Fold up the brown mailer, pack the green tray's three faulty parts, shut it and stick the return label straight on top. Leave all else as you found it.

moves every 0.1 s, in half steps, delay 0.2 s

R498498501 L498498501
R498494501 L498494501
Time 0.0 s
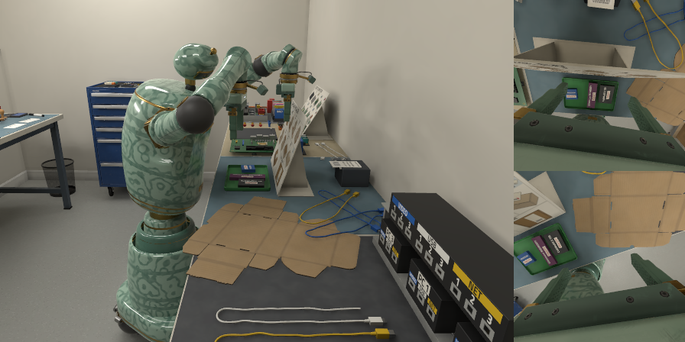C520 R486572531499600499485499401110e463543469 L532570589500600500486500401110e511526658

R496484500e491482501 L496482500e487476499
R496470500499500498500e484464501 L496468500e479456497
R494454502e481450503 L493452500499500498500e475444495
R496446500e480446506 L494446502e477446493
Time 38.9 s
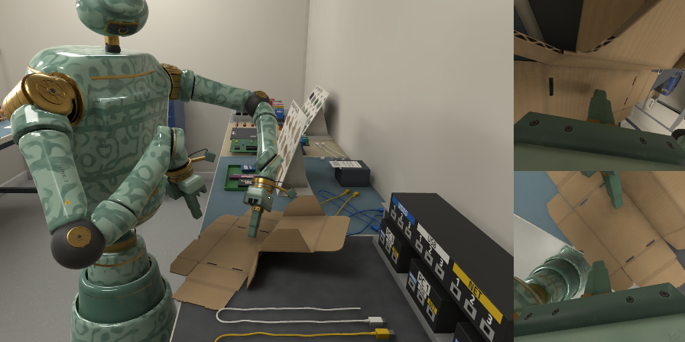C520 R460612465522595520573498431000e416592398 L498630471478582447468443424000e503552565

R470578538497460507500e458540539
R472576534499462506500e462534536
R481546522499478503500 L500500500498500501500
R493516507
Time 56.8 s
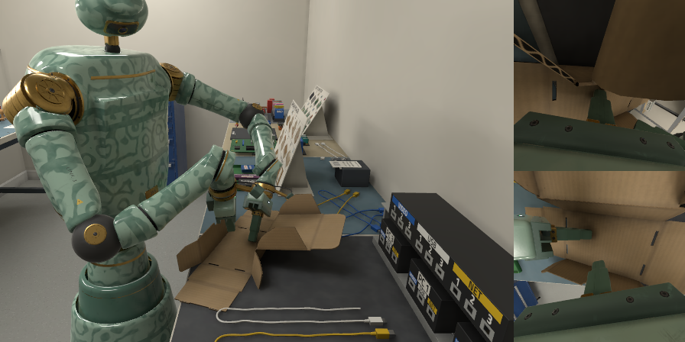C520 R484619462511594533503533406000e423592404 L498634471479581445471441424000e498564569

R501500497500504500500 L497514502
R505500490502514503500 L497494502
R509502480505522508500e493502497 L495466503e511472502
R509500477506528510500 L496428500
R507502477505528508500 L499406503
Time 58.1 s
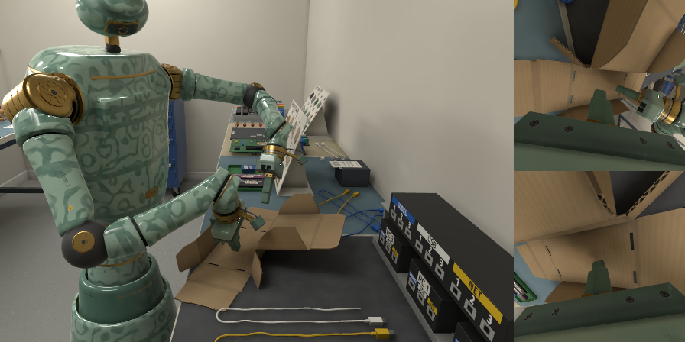C520 R487631455512593536469538413000e416596406 L510610487482585450471447420000e499546584

R499518498 L576512482503498498500
R499514498 L576520456502500499500
L561544454
L536568467
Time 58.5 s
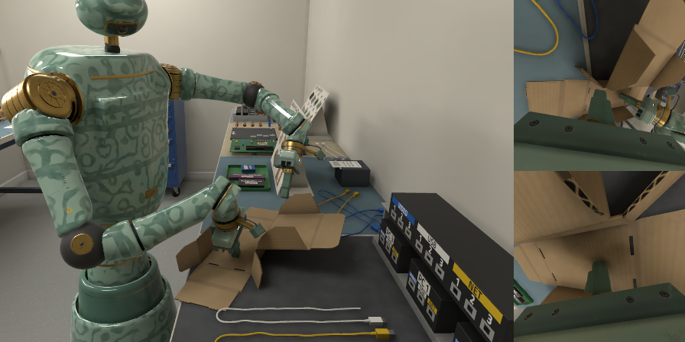C520 R487634455513592536470538413000e415597406 L526611489483586453471449419000e501548575

L514586484e497542462
L498592497e491542479
L473572517e487530518
L451540539501498497500
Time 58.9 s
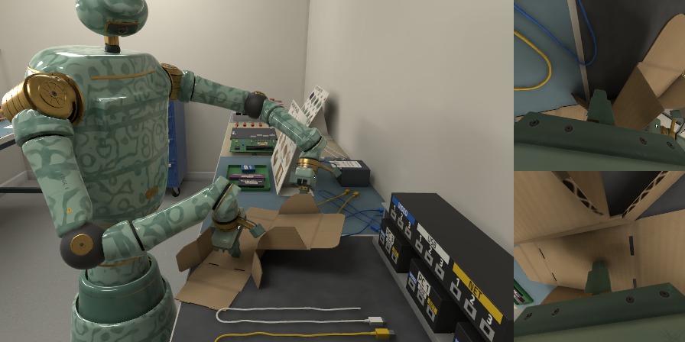C520 R487634455513592536470538413000e415597406 L532625484482586453471450419000e501557566

L438516552503496491500
L431508549505492485500
L431502530508490478500
L433500507512490474500
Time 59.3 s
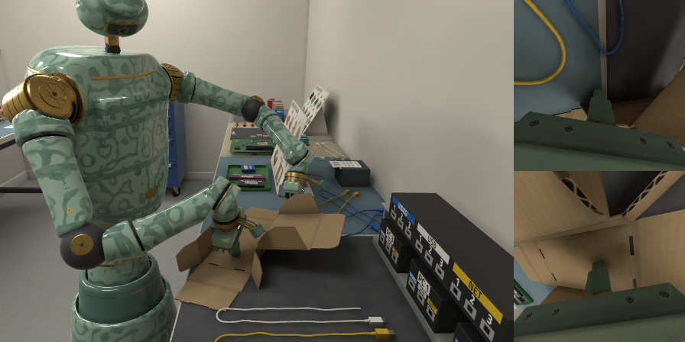C520 R487634455513592536470538413000e415597406 L522633492487588454470452417000e498556579

L436498474513492475500
L444500450514494481500
L469500425511498491500
L493500414505500497500
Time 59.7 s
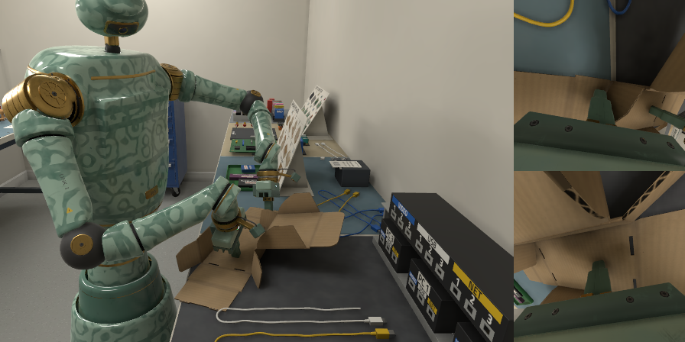C520 R487634455513592536470538413000e415597406 L508633491506592461468464412000e499555578

L503500441
L504500476
hold
L501492502
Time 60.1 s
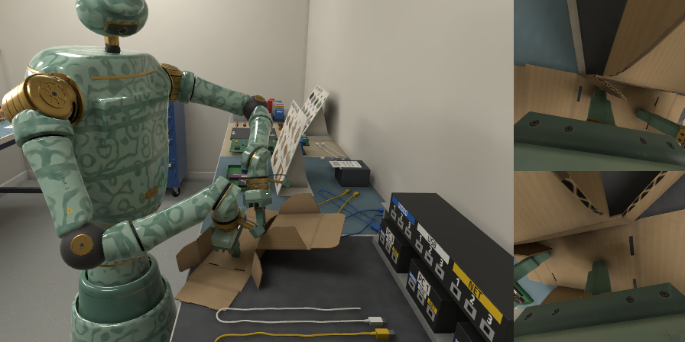C520 R487634455513592536470538413000e415597406 L506633478509593464468469411000e501557566

L496460517
L493424530
L490408537501500502500
L486412537502502503500
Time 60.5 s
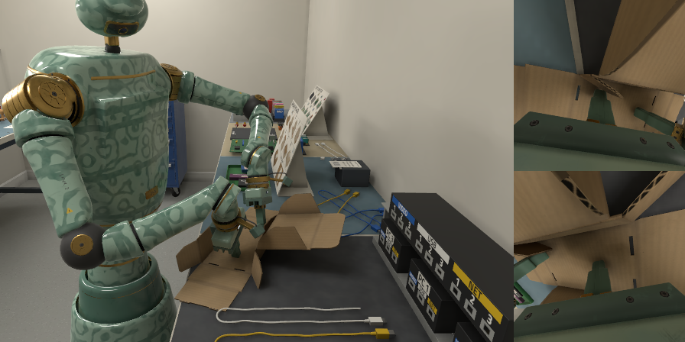C520 R487634455513592536470538413000e415597406 L505628480509593464468469411000e502552570

L472436542506504513500
L460462545510508522500
L446482546509508525500
L435494547507508522500
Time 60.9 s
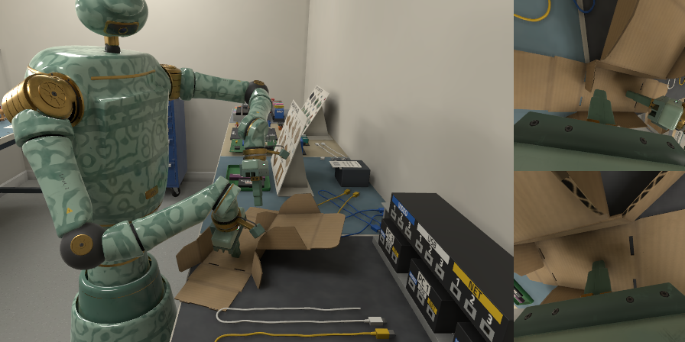C520 R487634455513592536470538413000e415597406 L501612488503594466468469411000e501543579

L421504548506506513500e488490534
L410508546504502507500e487498532
L408512542
L419520537
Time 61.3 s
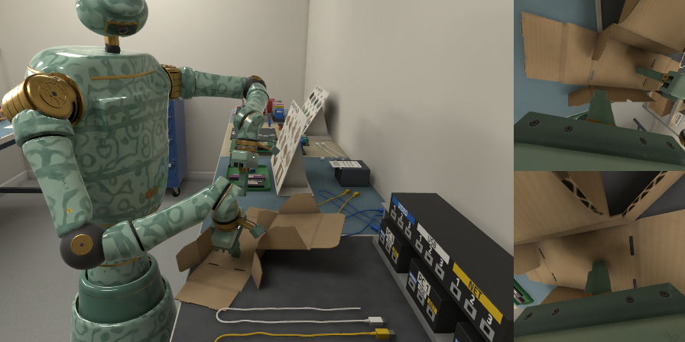C520 R487634455513592536470538413000e415597406 L486611498490595470468469411000e499541586

L445548526
L473574513
L498588504
L516584499
